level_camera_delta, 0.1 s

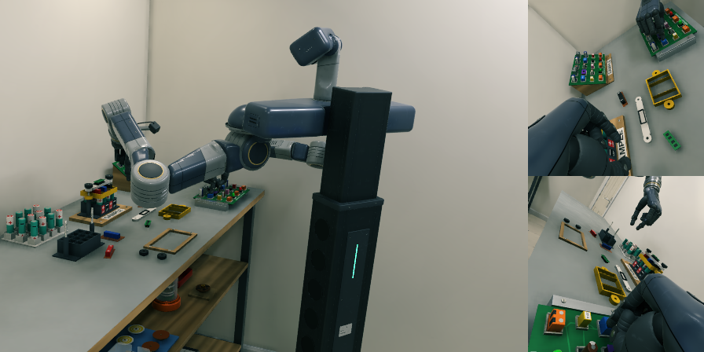R -135 599 1961, -21 92 -34, -61 -39 -69, 0, tips 21 44 80, 17 51 125, 6 44 75, -10 40 66, -22 38 60. L -366 480 1666, 0 100 0, -2 0 -100, 11, tips 15 -28 124, 15 -65 125, 6 -43 74, -10 -40 66, -21 -39 59. Base. Camera 650, 2 26 97, 100 -9 0

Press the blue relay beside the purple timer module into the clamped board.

R501530500503500496500t500500500i500494498m500500500r499500500l500500500 L498501502500500500499t500500500i501500500m500500500r500500500l500500500 B500500500
